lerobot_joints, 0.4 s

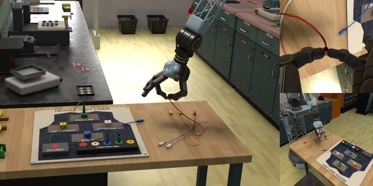R joints 32 33 23 119 -54 21 54, 678 -160 990, 25 -14 -96, 91 -29 28, 5, tips 0 -16 157, 30 95 176, 0 12 160, -30 95 176. Torso joints 591. Base. Camera 1180 1562 1701, -20 -91 -36, -98 20 4
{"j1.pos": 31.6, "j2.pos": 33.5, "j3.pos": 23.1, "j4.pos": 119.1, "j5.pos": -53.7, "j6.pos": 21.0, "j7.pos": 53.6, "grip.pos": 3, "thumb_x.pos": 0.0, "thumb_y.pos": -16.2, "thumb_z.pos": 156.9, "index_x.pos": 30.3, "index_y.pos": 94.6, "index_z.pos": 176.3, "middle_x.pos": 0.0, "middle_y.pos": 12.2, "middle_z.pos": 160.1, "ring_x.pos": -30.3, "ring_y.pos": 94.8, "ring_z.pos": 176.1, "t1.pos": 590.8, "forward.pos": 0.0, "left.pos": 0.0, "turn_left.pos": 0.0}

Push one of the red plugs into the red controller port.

{"j1.pos": 38.4, "j2.pos": 42.6, "j3.pos": 35.5, "j4.pos": 107.6, "j5.pos": -41.1, "j6.pos": 18.8, "j7.pos": 52.0, "grip.pos": 0, "thumb_x.pos": 0.0, "thumb_y.pos": -3.4, "thumb_z.pos": 149.8, "index_x.pos": 30.3, "index_y.pos": 94.7, "index_z.pos": 176.2, "middle_x.pos": 0.0, "middle_y.pos": -8.8, "middle_z.pos": 146.0, "ring_x.pos": -30.3, "ring_y.pos": 94.5, "ring_z.pos": 176.2, "t1.pos": 591.8, "forward.pos": 0.0, "left.pos": 0.0, "turn_left.pos": 0.0}
